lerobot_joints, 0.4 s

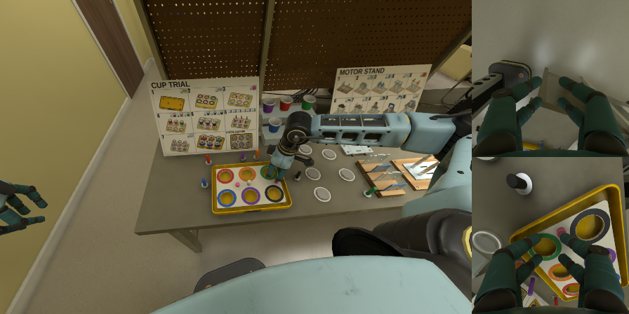R joints 96 73 -113 125 -99 70 93, 389 -260 60, 5 7 -100, -77 64 1, 27, tips 19 -21 131, 19 22 132, -19 21 131, -19 -21 131. L joints 87 86 -84 109 -89 93 32, 410 419 161, 0 0 -100, 98 17 0, 24, tips 19 20 131, 19 -20 131, -19 -20 131, -19 20 131. Torso joints 675. Base. Head -18 52. Camera 125 -24 568, 58 -19 -79, -31 -95 0
{"right_j1.pos": 95.9, "right_j2.pos": 73.4, "right_j3.pos": -112.8, "right_j4.pos": 125.1, "right_j5.pos": -98.7, "right_j6.pos": 69.8, "right_j7.pos": 92.6, "right_grip.pos": 24, "right_thumb_x.pos": 18.8, "right_thumb_y.pos": -21.3, "right_thumb_z.pos": 131.4, "right_index_x.pos": 18.6, "right_index_y.pos": 22.0, "right_index_z.pos": 131.9, "right_middle_x.pos": -18.6, "right_middle_y.pos": 20.5, "right_middle_z.pos": 131.3, "right_ring_x.pos": -18.6, "right_ring_y.pos": -20.9, "right_ring_z.pos": 130.8, "left_j1.pos": 87.4, "left_j2.pos": 86.4, "left_j3.pos": -83.9, "left_j4.pos": 108.6, "left_j5.pos": -89.2, "left_j6.pos": 93.2, "left_j7.pos": 32.2, "left_grip.pos": 21, "left_thumb_x.pos": 18.6, "left_thumb_y.pos": 20.0, "left_thumb_z.pos": 131.1, "left_index_x.pos": 18.6, "left_index_y.pos": -19.9, "left_index_z.pos": 131.0, "left_middle_x.pos": -18.6, "left_middle_y.pos": -20.2, "left_middle_z.pos": 131.2, "left_ring_x.pos": -18.6, "left_ring_y.pos": 19.6, "left_ring_z.pos": 130.9, "t1.pos": 674.9, "forward.pos": 0.0, "left.pos": 0.0, "turn_left.pos": 0.0, "pan.pos": -18.1, "tilt.pos": 52.1}

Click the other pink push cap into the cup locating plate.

{"right_j1.pos": 97.1, "right_j2.pos": 69.1, "right_j3.pos": -115.1, "right_j4.pos": 126.3, "right_j5.pos": -99.4, "right_j6.pos": 72.5, "right_j7.pos": 98.1, "right_grip.pos": 24, "right_thumb_x.pos": 18.9, "right_thumb_y.pos": -21.6, "right_thumb_z.pos": 131.4, "right_index_x.pos": 18.6, "right_index_y.pos": 21.1, "right_index_z.pos": 131.2, "right_middle_x.pos": -18.6, "right_middle_y.pos": 20.1, "right_middle_z.pos": 131.1, "right_ring_x.pos": -18.6, "right_ring_y.pos": -20.5, "right_ring_z.pos": 130.7, "left_j1.pos": 87.6, "left_j2.pos": 86.4, "left_j3.pos": -83.8, "left_j4.pos": 108.6, "left_j5.pos": -89.1, "left_j6.pos": 93.5, "left_j7.pos": 32.2, "left_grip.pos": 21, "left_thumb_x.pos": 18.6, "left_thumb_y.pos": 20.0, "left_thumb_z.pos": 131.0, "left_index_x.pos": 18.6, "left_index_y.pos": -20.0, "left_index_z.pos": 130.9, "left_middle_x.pos": -18.6, "left_middle_y.pos": -19.9, "left_middle_z.pos": 130.8, "left_ring_x.pos": -18.6, "left_ring_y.pos": 19.6, "left_ring_z.pos": 130.6, "t1.pos": 673.0, "forward.pos": -0.1, "left.pos": 0.0, "turn_left.pos": 0.0, "pan.pos": -18.1, "tilt.pos": 52.1}
